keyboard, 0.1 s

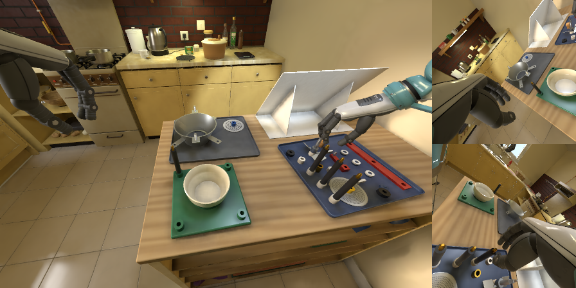R 335 283 328, -3 100 1, -93 -3 37, 24, tips 16 27 125, 24 66 125, 7 66 125. L -229 137 211, 0 100 0, -17 0 -98, 25, tips 15 -27 124, 23 -66 126, 6 -67 125. Base. Camera 1299, 0 67 74, 100 0 0

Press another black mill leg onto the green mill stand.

R> d1
